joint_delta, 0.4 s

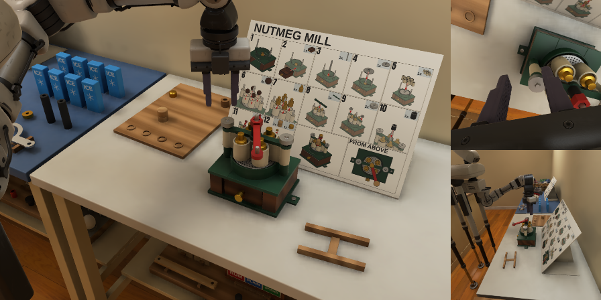R joints -20 110 77 103 68 97 73, 622 -273 188, 0 -1 -100, 35 -94 1, 40. Torso joints 604. Base. Camera -114 -543 645, 75 27 -60, 33 -95 -1

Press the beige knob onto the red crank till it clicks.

R392451520520550491601500 B500500500
